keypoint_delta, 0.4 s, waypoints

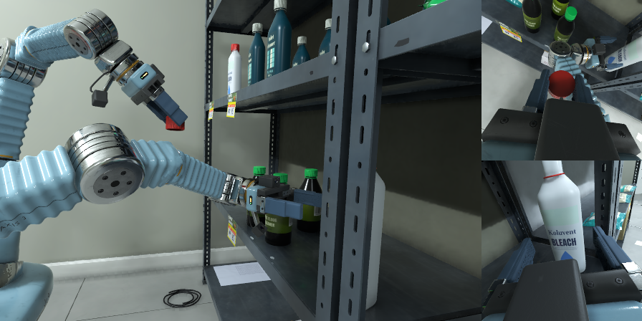R 137 148 572, 76 0 -65, -65 0 -76, 94. L -143 -14 664, 65 70 31, 53 -12 -84, 38. Camera 307, 0 11 99, 100 -2 0

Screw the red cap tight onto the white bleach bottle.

R501500500500501499500501499 L489495495479504536519494471
